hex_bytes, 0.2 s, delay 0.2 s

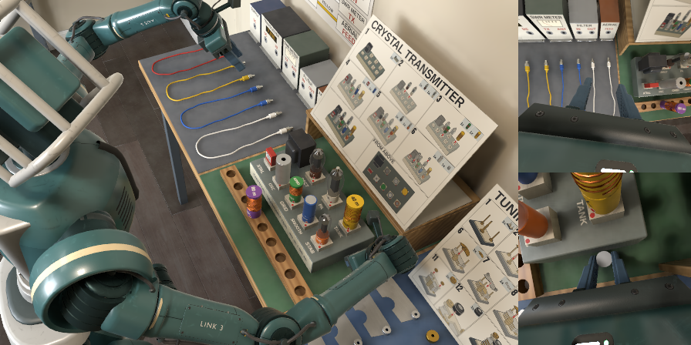R 228 1059 631, -22 86 46, 90 0 43, 24. L -53 820 1075, 53 85 9, 16 1 -99, 44. Base. Camera 1080, 0 76 65, 100 0 0

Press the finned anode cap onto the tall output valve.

8CE7F869E800800800FCA800800800800800800999800800800
